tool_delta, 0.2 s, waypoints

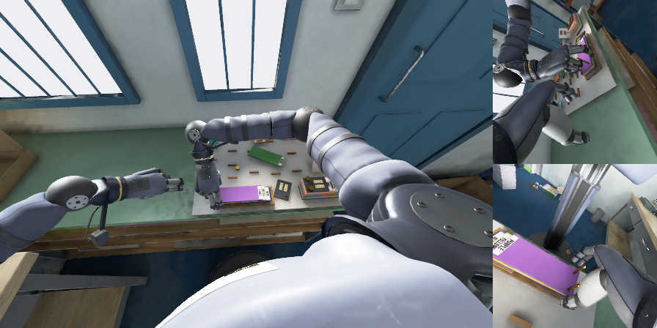R -95 534 248, 12 99 0, 8 -1 -100, 72, tips 15 3 124, 24 90 126, 6 90 125, -10 40 64, -22 40 57. L -260 488 238, -5 92 39, -95 8 -30, 72, tips 15 -3 124, 24 -90 125, 6 -90 126, -10 -40 66, -21 -39 60. Base. Head -23 55. Camera 597, 0 82 58, 100 0 0

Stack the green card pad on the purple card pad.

R505499467501500501500t500500500i500500500m500501500r500500501l500500501 L500500500t500500500i500500500m500500500r500500500l500500500 B500500500
